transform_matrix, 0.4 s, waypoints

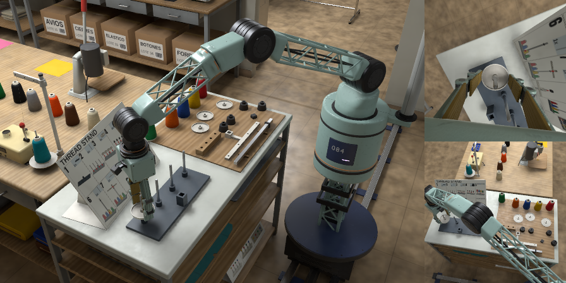R 936 -494 90, 0 0 -100, -47 -88 0, 82. Camera 1784 256 1155, -71 -40 -58, -48 88 0
matrix: 0.880 -0.474 -0.004 0.936 -0.474 -0.880 0.005 -0.494 -0.006 -0.002 -1.000 0.090; gripper: 0.082

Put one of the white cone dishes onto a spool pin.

matrix: 0.876 -0.482 0.002 0.936 -0.482 -0.876 0.001 -0.493 0.001 -0.002 -1.000 0.064; gripper: 0.073
